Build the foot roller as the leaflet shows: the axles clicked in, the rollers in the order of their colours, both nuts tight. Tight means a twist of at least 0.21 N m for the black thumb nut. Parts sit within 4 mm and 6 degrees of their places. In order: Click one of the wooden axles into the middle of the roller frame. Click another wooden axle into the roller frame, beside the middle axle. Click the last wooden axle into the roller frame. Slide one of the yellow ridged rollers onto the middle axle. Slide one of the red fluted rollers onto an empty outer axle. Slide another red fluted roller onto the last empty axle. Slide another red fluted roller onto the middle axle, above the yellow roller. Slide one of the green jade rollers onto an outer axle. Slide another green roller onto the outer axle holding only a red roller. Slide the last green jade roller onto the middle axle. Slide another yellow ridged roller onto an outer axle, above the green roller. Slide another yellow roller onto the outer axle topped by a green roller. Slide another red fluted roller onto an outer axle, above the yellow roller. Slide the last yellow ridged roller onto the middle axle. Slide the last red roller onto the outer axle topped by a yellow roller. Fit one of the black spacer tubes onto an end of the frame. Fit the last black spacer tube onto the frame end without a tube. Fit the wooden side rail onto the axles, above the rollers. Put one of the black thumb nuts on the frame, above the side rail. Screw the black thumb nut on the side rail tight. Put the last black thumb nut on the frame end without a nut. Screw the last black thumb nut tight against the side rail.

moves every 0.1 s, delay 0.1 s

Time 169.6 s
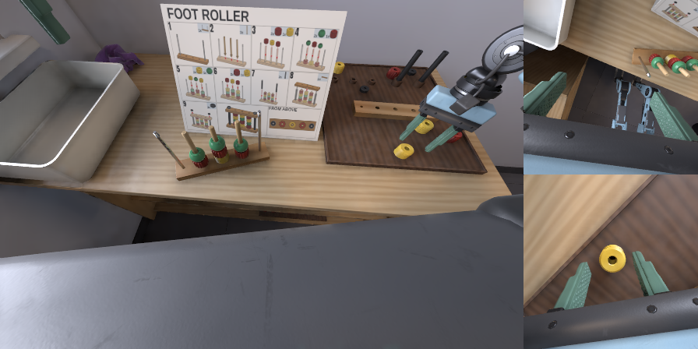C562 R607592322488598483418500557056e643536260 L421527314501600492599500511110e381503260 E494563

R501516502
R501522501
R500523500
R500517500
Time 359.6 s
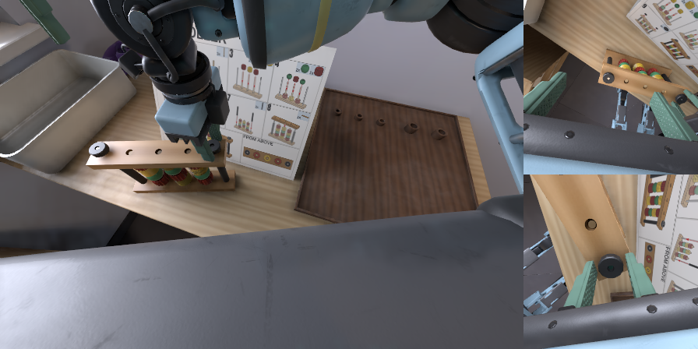C562 R479567300500600500508500600039e556507303 L421527314501600492599500511110e381504260 E494563

R500500500500445500500
R500500500500446500500
R500500500500446500500
R500500500500446501500
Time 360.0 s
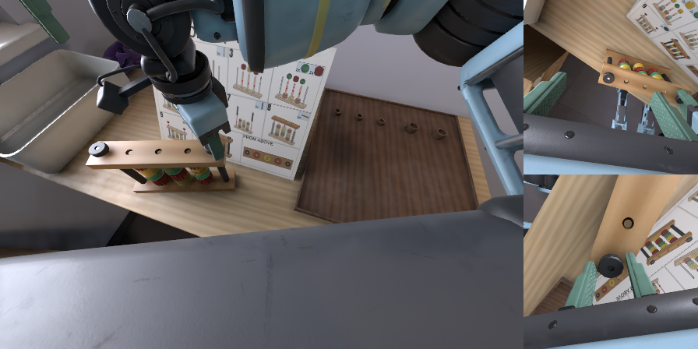C562 R479567300500600500432500574039e556511304 L421527314501600492599500511110e381504260 E494563

R500500500500448500500
R500500501500455500500e499505501
R500500500500465500482
R500500500500481500500
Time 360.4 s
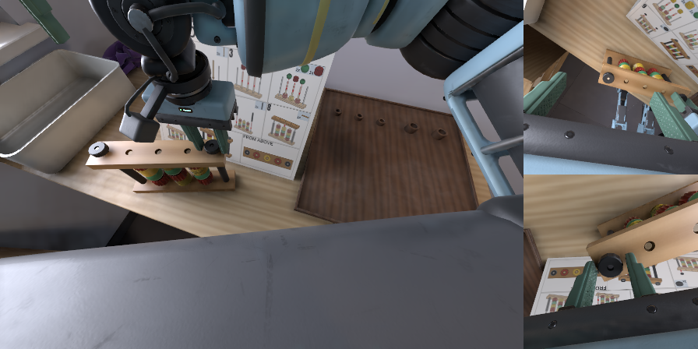C562 R479567300500600500400500507039e556515305 L421527314501600492599500511110e381503260 E494563

R500500500500497500500
R500500500500513500500
R500500500500527500500
R500500500500540500500
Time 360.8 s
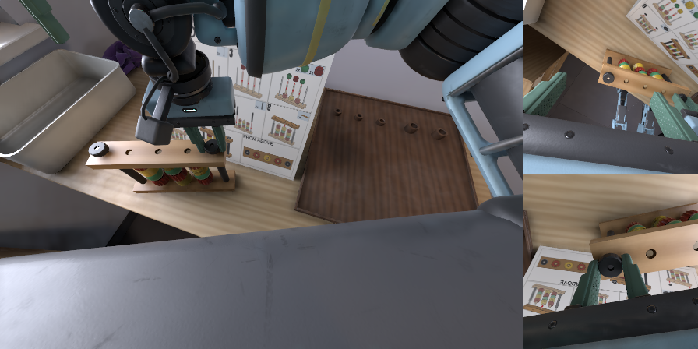C562 R479567300500600500400500498029e556515305 L421527314501600492599500511110e381503260 E494563

R500501500500549500500e500491498
R500501500500553500500
R500501500500554500500
R500501500500554499500
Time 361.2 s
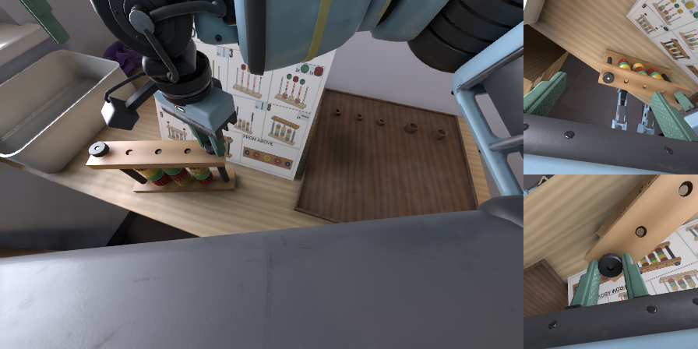C562 R479567301500600500422500562029e556512304 L421527314501600492599500511110e381504260 E494563

R500501500500554499500e499490497
R500501500499554500500
R500501500499554500500
R500501500500554499500e497489496
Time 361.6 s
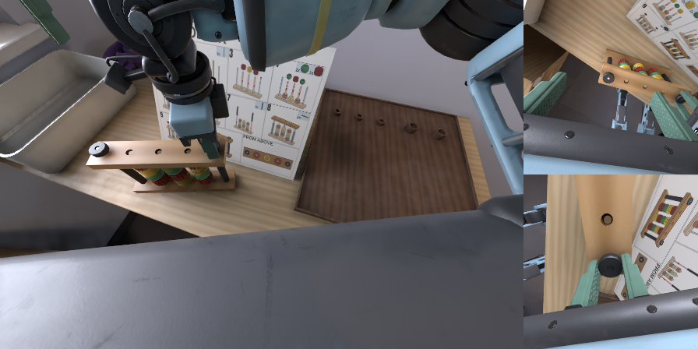C562 R479567301500600500491500600029e556508303 L421527314501600492599500511110e381504260 E494563

R500501500500555499500
R500501500500555500500
R500501500500554500500e498485494
R500501500500554500500
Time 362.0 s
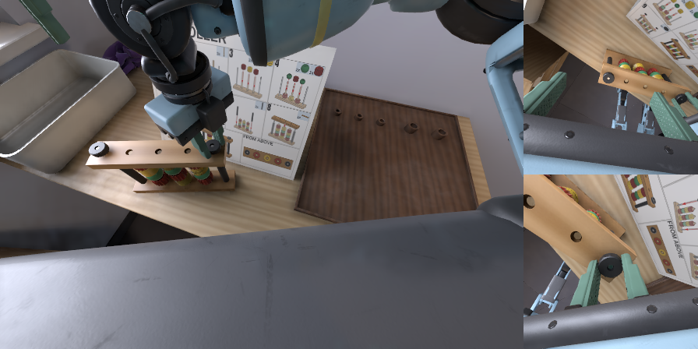C562 R479567301500600500566500575029e556504302 L421527314501600492599500511110e381504260 E494563

R500501500500554499500
R500501500499554499500
R500501500500554499500
R500502500500555499500
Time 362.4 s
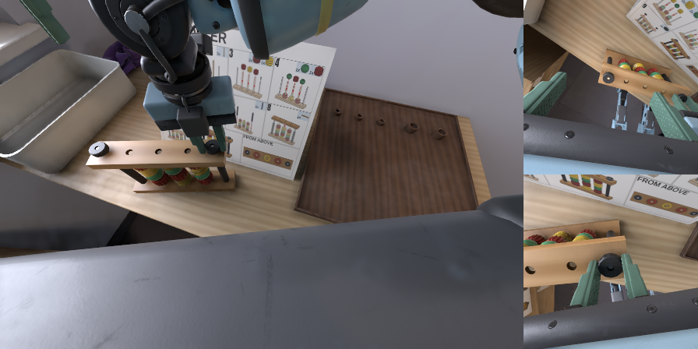C562 R479567301500600500600500504029e555498299 L421527314501600492599500511110e381504260 E494563

R500502500500552499500
R501502500500539499500
R501502500500526499500
R501502500500519499500
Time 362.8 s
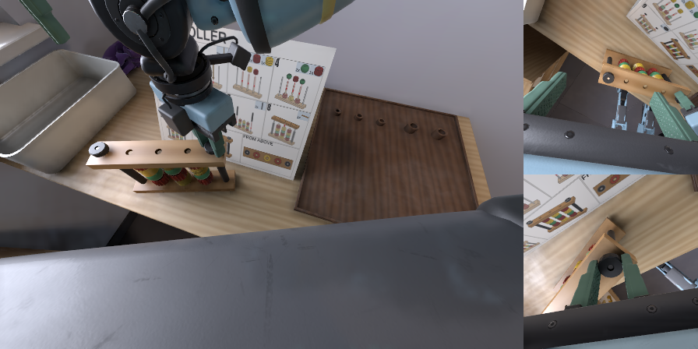C562 R479567301499600500578501437029e554492296 L421527314501600492599500511110e381504260 E494563

R501502500500518499500
R501502500500518499500e496493495
R501502500500519499500
R501502500499524499500
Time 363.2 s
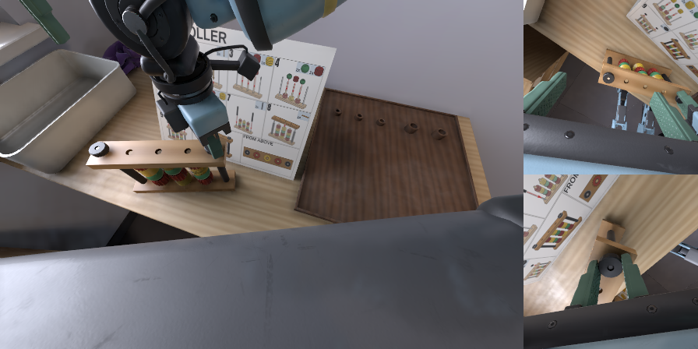C562 R479567301499600500557501418029e553490294 L421527314501600492599500511110e381504260 E494563

R501502500499527499500
R501502500500519499500
hold
hold
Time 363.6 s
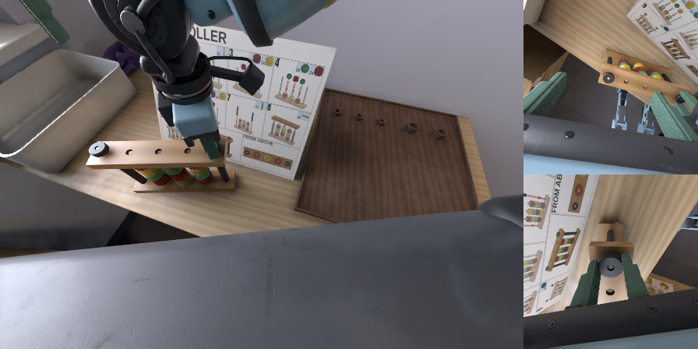C562 R479567301499600501526501404029e552487292 L421527314501600492599500511110e381504260 E494563

hold
R500500500500500500500
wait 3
R501501500499485499510
R501501500499470499509
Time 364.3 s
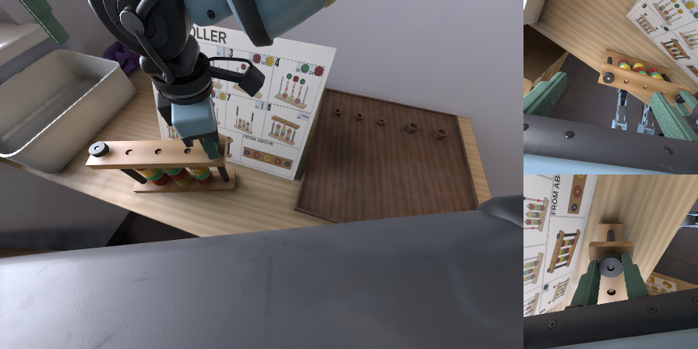C562 R479567301499600501527501404029e552487292 L421527314501600492599500511110e381504260 E494563

R501502500500458500500
R500501500500450501500
R500500499500446500500
R499499500500446500500
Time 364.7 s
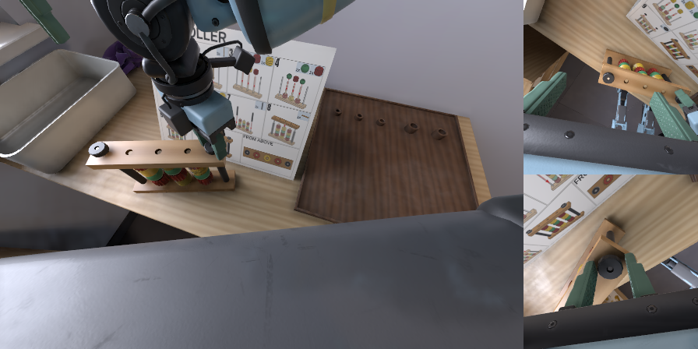C562 R479567300500600500581500441038e554492296 L421527314501600492599500511110e381503260 E494563

R499500500500446500500e503513507
R500500501500446501500
R500500500500446501500
R500500500500445500500
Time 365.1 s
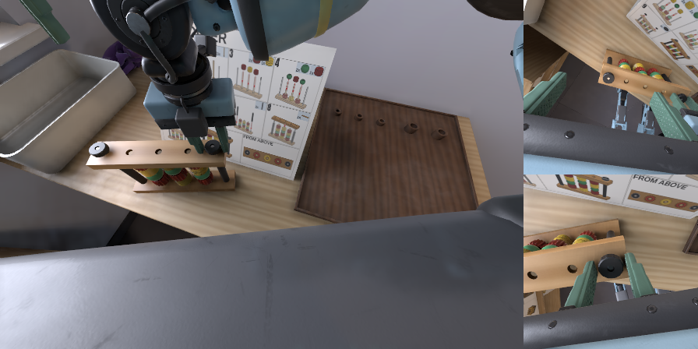C562 R479567301500600500598500518038e555499299 L421527314501600492599500511110e381504260 E494563

R500500500500446500500e501510504
R500500500500447501500
R500500499500446501500
R500500500500445500500
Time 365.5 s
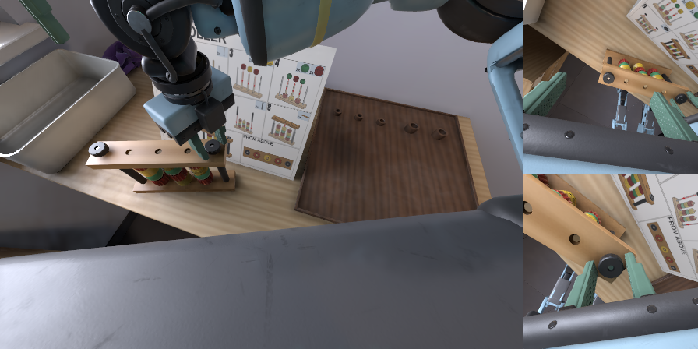C562 R479567300500600500555500584038e556504302 L421527314501600492599500511110e381504260 E494563

R500500500500445500500
R500500500500447501500e501509503
R500500500500446501500
R500500500500446500500
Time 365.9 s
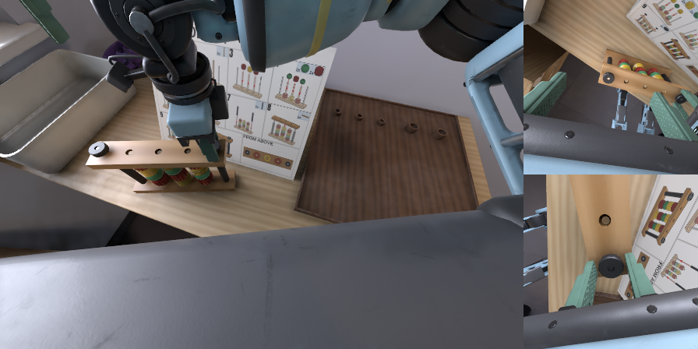C562 R479567300500600500477500597038e556509303 L421527314501600492599500511110e381503260 E494563

R500501500500446500500
R499500501500446500500e499505501
R500500500500446500500
R500499500500447500500
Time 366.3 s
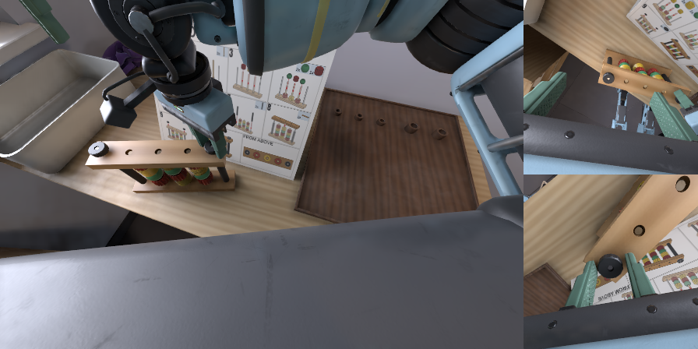C562 R479567300500600500413500550038e556513304 L421527314501600492599500511110e381503260 E494563

R500500500500454501500
R500501500500465501483
R500500500500481500500
R500500500500498499500
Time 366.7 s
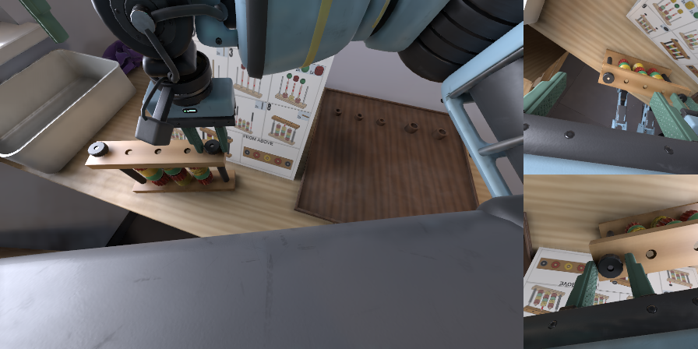C562 R479567300500600500400500491030e556516305 L421527314501600492599500511110e381503260 E494563

R500500500500514500500
R500500500500526500500
R500500500500539499492e500491498
R500500500500549499500
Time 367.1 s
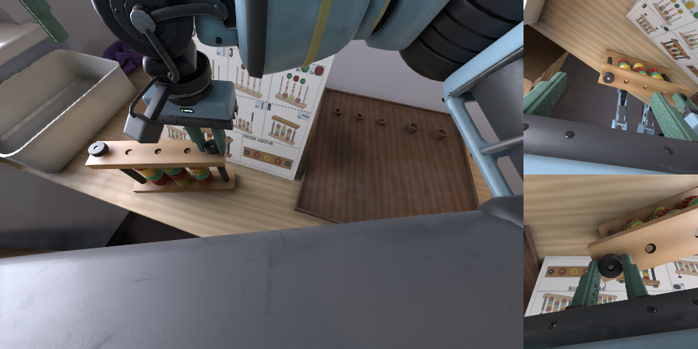C562 R479567300500600500402500518028e556516305 L421527314501600492599500511110e381503260 E494563

R500500500500553499500
R500500500500554499500
R500500500500554499500
R500500500500554499500e499489497
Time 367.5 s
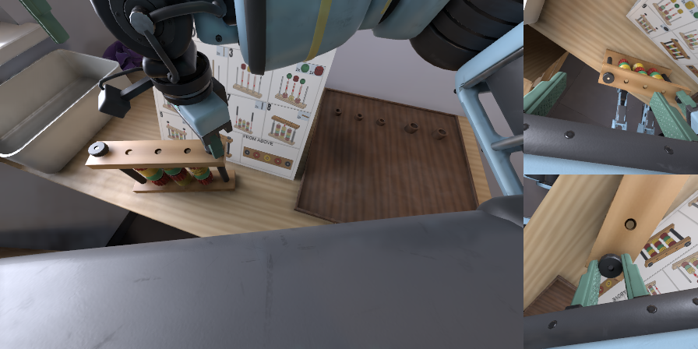C562 R479567300500600500443500582028e556512304 L421527314501600492599500511110e381503260 E494563

R500500500499554500500
R500500500499554500500
R500501500500554499500
R500501500500554499500e497487495
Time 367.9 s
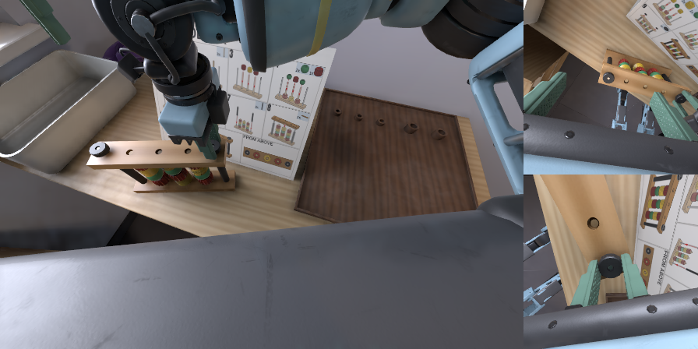C562 R479567301500600500521500598028e556508303 L421527314501600492599500511110e381504260 E494563

R500501500499554500500
R500501500500554500500
R500501500500554499500
R500501500500554499500
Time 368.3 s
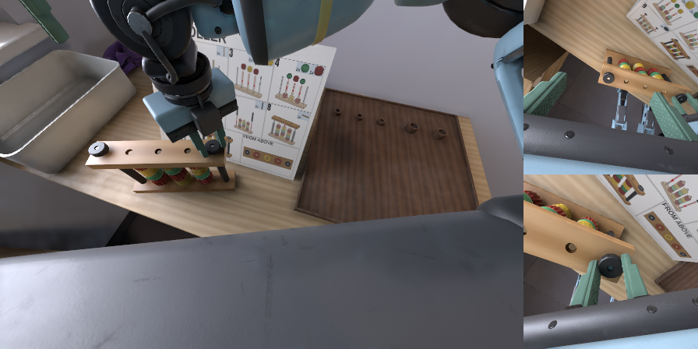C562 R479567300500600500585500553028e556503301 L421527314501600492599500511110e381503260 E494563

R500501500500554499500e497485493
R500500500500495500500
hold
R500500500500486500500
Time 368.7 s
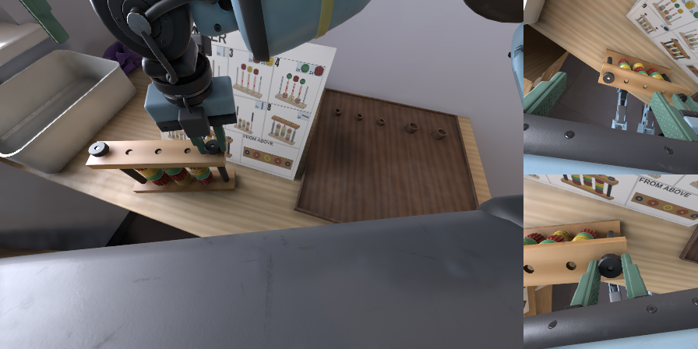C562 R479567301500600500597500525028e556499300 L421527314501600492599500511110e381503260 E494563

hold
hold
R500502500500507500500
R500504500500514500500
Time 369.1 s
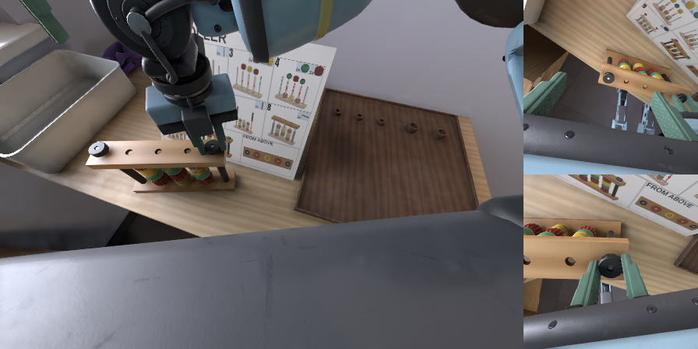C562 R479567300500600500596500528028e556500300 L421527314501600492599500511110e381503260 E494563

R500505500500519500500
R500505500500522500500
R500505500500521500500
R500505500500518500500
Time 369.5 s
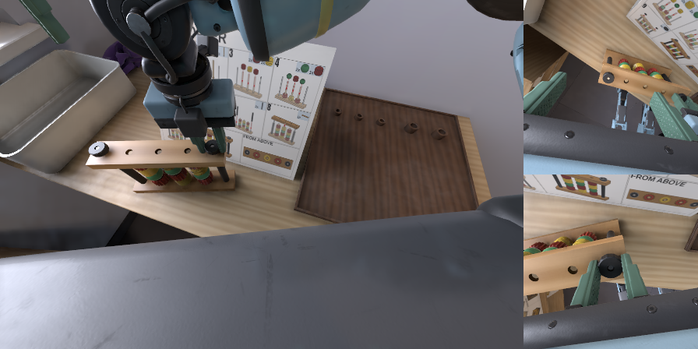C562 R479567301500600500600500500028e555499300 L421527314501600492599500511110e381503260 E494563

R500505500500511500500
hold
hold
R500500500500500500500
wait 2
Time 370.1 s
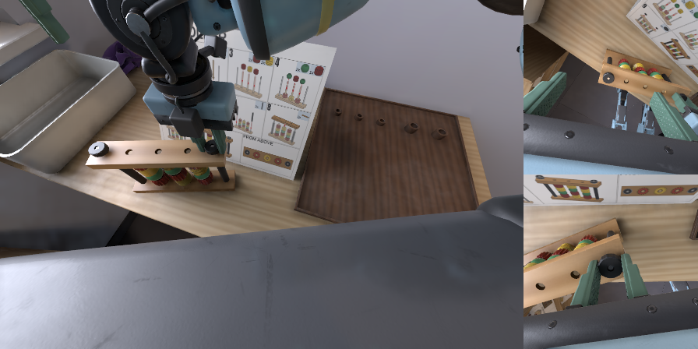C562 R479567300500600500599500489028e555498299 L421527314501600492599500511110e381503260 E494563

hold
R500500500500500500516
hold
hold
hold
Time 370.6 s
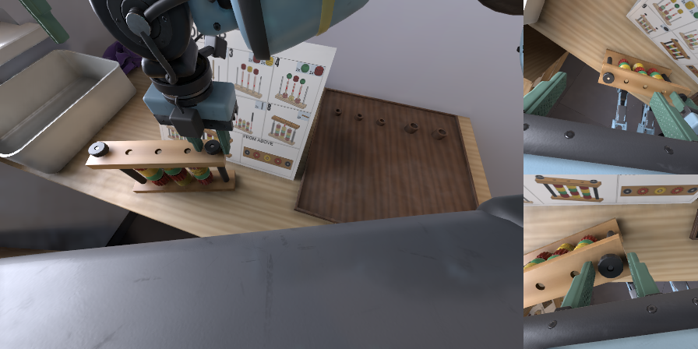C562 R479567300500600500599500489044e555498299 L421527314501600492599500511110e381503260 E494563

hold
R500500500500501500500e501508504
Re502518508
R500500501500501500500e501522509
Re501524509
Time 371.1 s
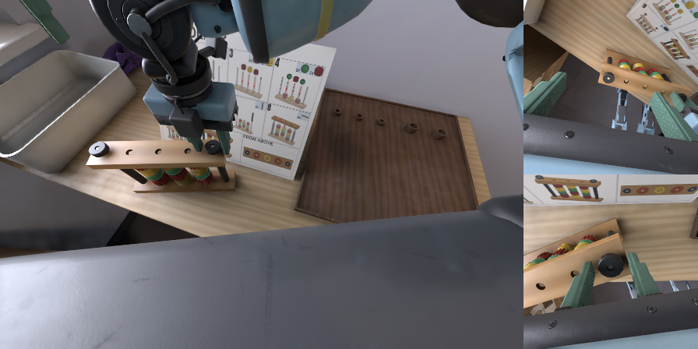C562 R479567300500600500599500488044e556501301 L421527314501600492599500511110e381503260 E494563

R500499501500500500516e502523508
R500494500500500500500e500513504
R500486500e500497499
R502472498
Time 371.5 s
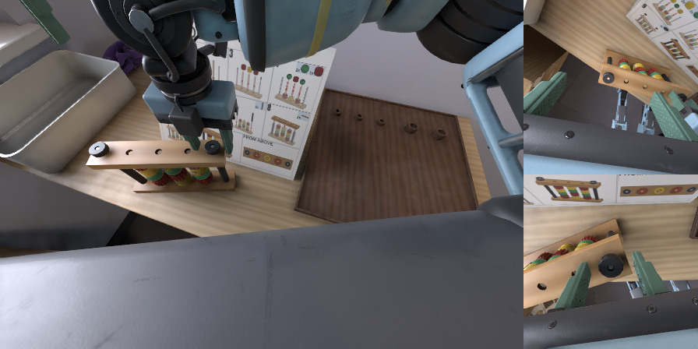C562 R479566301500600500599500487060e556510304 L421527314501600492599500511110e381504260 E494563

R505460495
R511456490
R516458486
R515468487
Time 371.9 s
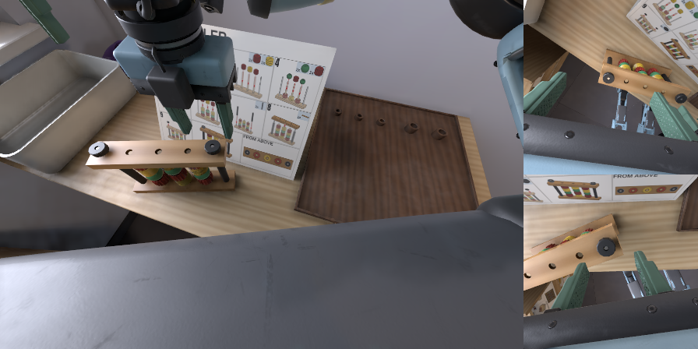C562 R481551298500600500599500487060e559502301 L421527314501600492599500511110e381503260 E494563

R511480490
R506491495
hold
hold
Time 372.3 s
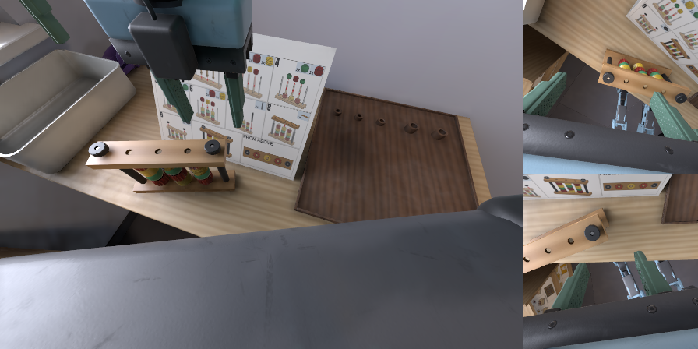C562 R486541294500600500599500487060e563497299 L421527314501600492599500511110e381503260 E494563

hold
hold
R500500500
hold
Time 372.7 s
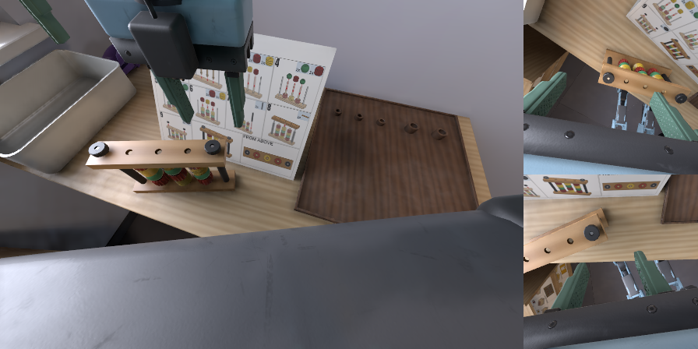C562 R486541294500600500599500487060e563497299 L421527314501600492599500511110e381503260 E494563

hold
hold
hold
hold
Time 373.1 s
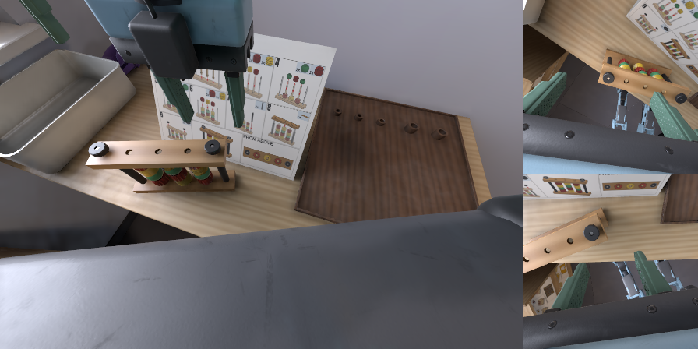C562 R486541294500600500599500487060e563497299 L421527314501600492599500511110e381503260 E494563

done
